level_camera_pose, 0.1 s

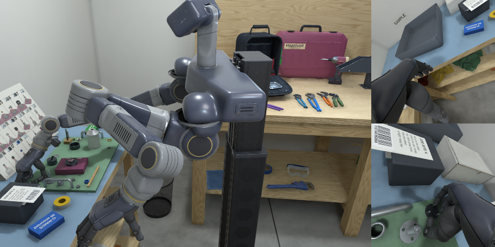R -571 690 934, 6 100 -7, -71 0 -71, 16, tips 17 24 107, 17 67 108, 7 44 66, -10 41 58, -21 40 53. L -160 517 504, 0 100 0, 100 0 9, 96, tips 15 12 123, 21 -106 124, 4 -106 125, -13 -107 122, -28 -104 102. Base. Camera 699, 0 42 91, 100 -1 0
R357673484506600493429500429016t500500500i500500500m500500500r500500500l500500500 L460629376500600500600500509096t500500500i500500500m500500500r500500500l500500500 B500500500

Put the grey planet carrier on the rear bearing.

R357672483506600493429500429001t500505498i501492497m500500498r500501498l500501498
